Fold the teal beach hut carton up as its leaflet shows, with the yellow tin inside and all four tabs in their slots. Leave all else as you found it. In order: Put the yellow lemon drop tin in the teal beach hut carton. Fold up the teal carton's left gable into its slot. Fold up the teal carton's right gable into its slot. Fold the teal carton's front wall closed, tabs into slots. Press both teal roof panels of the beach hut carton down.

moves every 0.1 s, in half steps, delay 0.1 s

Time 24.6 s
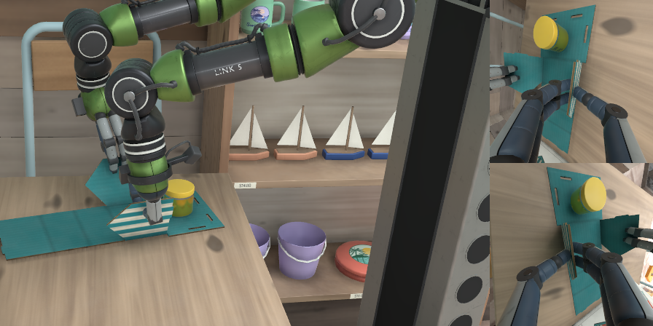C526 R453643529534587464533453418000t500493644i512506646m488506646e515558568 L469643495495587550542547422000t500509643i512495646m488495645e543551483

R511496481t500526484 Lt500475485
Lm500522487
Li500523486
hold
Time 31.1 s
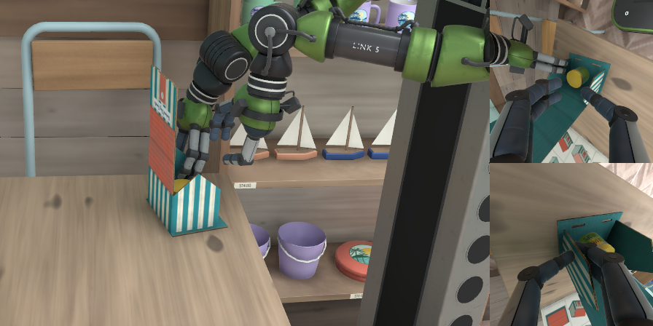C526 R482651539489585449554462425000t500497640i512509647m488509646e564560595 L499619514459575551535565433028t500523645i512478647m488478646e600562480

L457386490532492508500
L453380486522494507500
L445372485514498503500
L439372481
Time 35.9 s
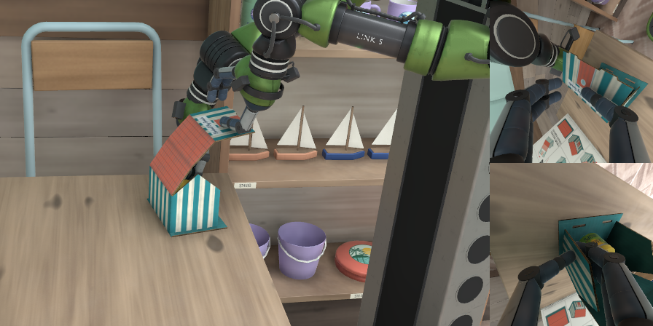C526 R482651539489585449553462425000t500498640i512510647m488510647e564560595 L498611526454564561535576446028t500523645i512478647m488478646e601562479

hold
hold
R504508502t500515492i500479490m500480490 L500498500t500505500i500496500m500495500
R504504502t500505497i500493497m500493497 Lt500513500i500489500m500489500
R506500502t500499500i500501500m500501500 L500494502t500515500
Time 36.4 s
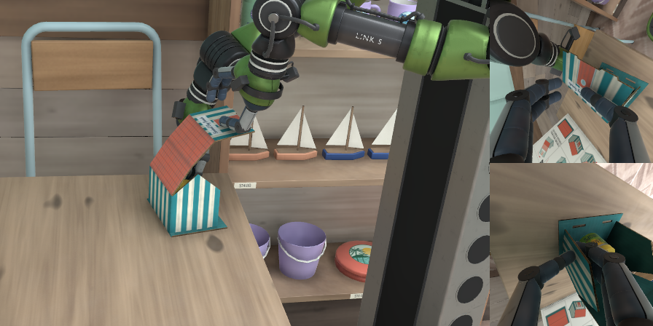C526 R482651539489585449553462425000t500498640i512510647m488510647e564560595 L498611526454564561535576446032t500525645i512476647m488476646e600562479

R506496502504502498500t500498500i500502500m500502500 L500494502500502500500t500513500
R514492501506504494500t500497501i500503500m500503500 L500492502t500509500
R520490505507506488500t500496500i500503499m500503499 L500494502
R535492512511504477500t500482503i500512499m500512499 L500494502m500499500
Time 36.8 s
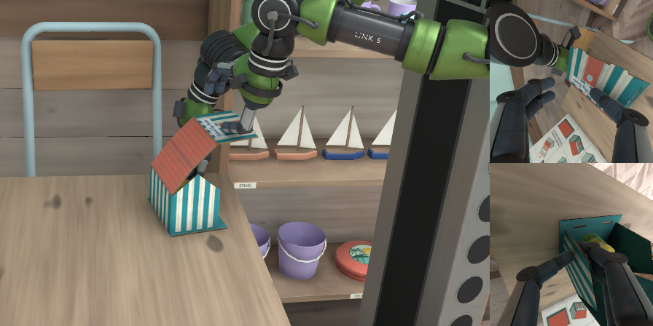C526 R483651539490586451552462423001t500495641i512514647m488513647e564560596 L497610527455564561535576446054t500539645i512467647m488467647e600562479

R547496522514504467500t500471504i500519499m500519500 L500494502500502500500t500501501
R558498527518502461500t500471504i500522500m500522500 Lt500499501
R558498533520500459500i500515500 Lt500497501
R543496546516500463500t500491501 Lt500497500
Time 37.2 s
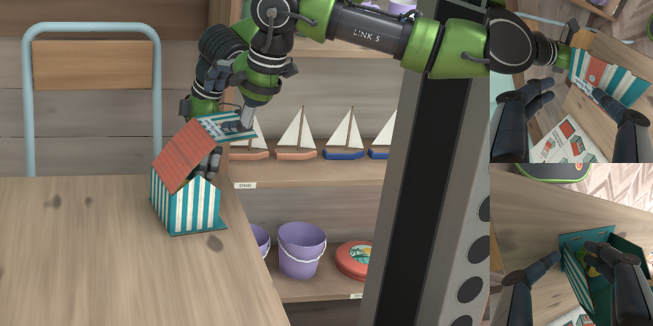C526 R491650543504590458543460419048t500467645i512533647m488532647e563560595 L497609527455565562534576445056t500540646i512467647m488467647e599562479

R521492563512500469500 Lt500497500
R490486583509500479500 Lt500497500
R465480592503500490500t500499500 Lt500497500
R438476577498498500500
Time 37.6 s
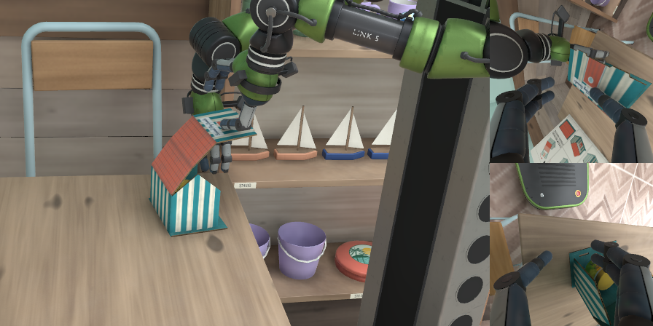C526 R494649553518591464537459417058t500462645i512537647m488537646e564560591 L497609527455565562534576445052t500536646i512467647m488467647e599562479

R419470550494498508500 Lt500498499
R400466511491500517500
R389462480487500521500 Lt500500499
R383460456485500523500 Lt500501500
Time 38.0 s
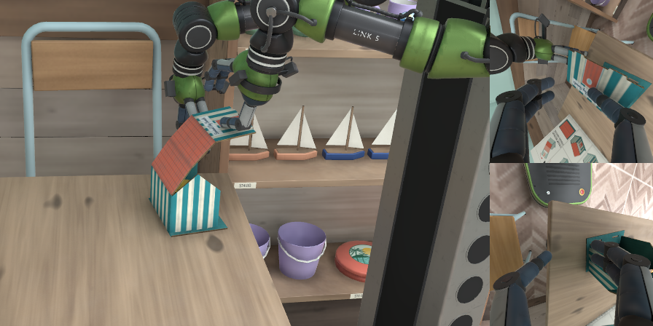C526 R481644560515591460539458418059t500461645i512537647m488537646e559562586 L497609527455565562534576445049t500533645i512467647m488467647e599562479

R383458442485500521500
R392458430489500517500
R412460419493500510500 Lt500502501
R453468408
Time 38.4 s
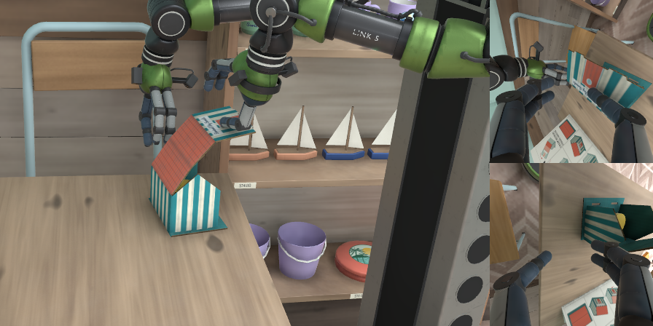C526 R462638551506588454544456421059t500461645i512537647m488537646e547563583 L497609527455565562534576445050t500533645i512467647m488467647e599562479

R495476400
R532486396
R551490401
R546494429
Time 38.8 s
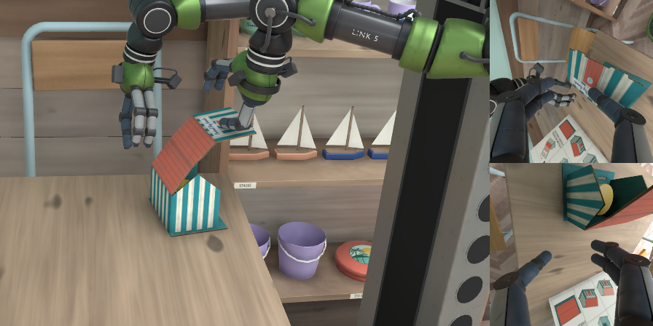C526 R460634535504588453544456422059t500461645i512537647m488537646e544563583 L497609527455565562534576445051t500535646i512467647m488467647e599562479

R530498460
hold
hold
hold
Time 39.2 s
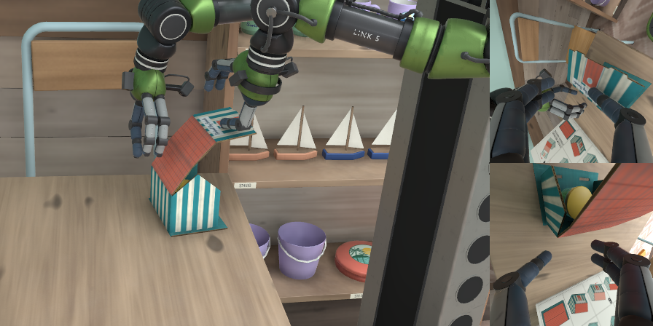C526 R465634528504588453544456422059t500461645i512537647m488537646e544563583 L497609527455565562534576445051t500535646i512467647m488467647e599562479

hold
R502498500 L502498500
Lt500501499
L504496500
Lt500500499
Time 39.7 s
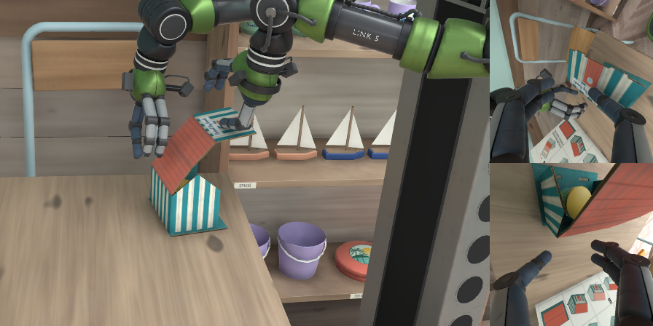C526 R465634528505588453544456422059t500461645i512537647m488537646e544563583 L497609527455565562534576445051t500535645i512467647m488467647e600562479

hold
Lt500500501
Lt500500501
hold
hold
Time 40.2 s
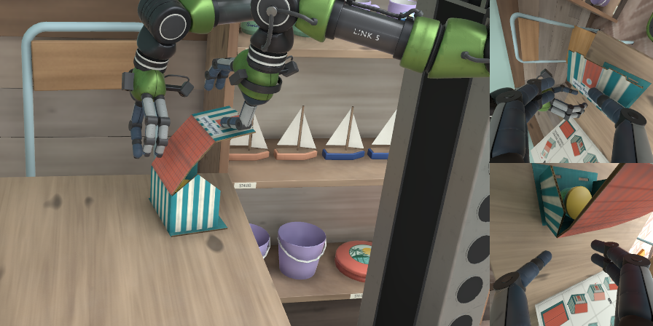C526 R465634528505588453544456422059t500461645i512537647m488537646e544563583 L497609527455565562534576445051t500534646i512467647m488467647e600562479

R508500502 L514518507t500503500i500498500m500498500
R516502503500502500500 L525538513500502502500
R522504505 L537554518500504500500
R526504505500504500500 L539560520500506502500t500503500
R526504505 L533564518
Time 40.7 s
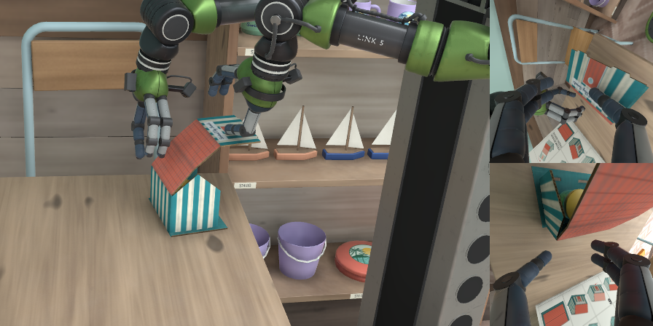C526 R467635529504588453544456422059t500461645i512537647m488537646e546563584 L501614529456564562534576445054t500536646i512465647m488465646e603562478

R524504505500504500500 L525570517498504502500
R522506505 L513574513498502504500
R520506503 L503578512496500506500
R514506501 L490578507494500508500
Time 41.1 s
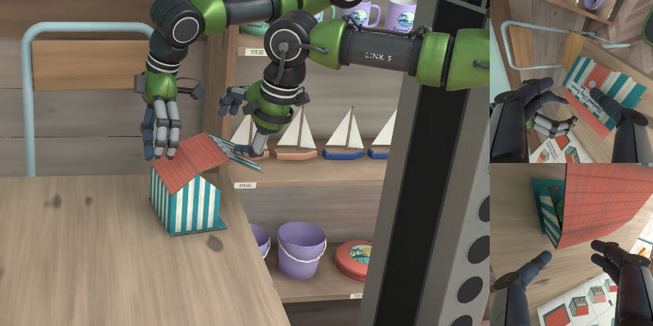C526 R471635529503588453542456421059t500461645i512537647m488537646e549563586 L504625531456564563531576444055t500537645i512465647m488465646e603562477

R512506501 L482574501494500508500
L476566495494500508500t500501500
L474556493494500508500
R506504502500500500500 L474544491
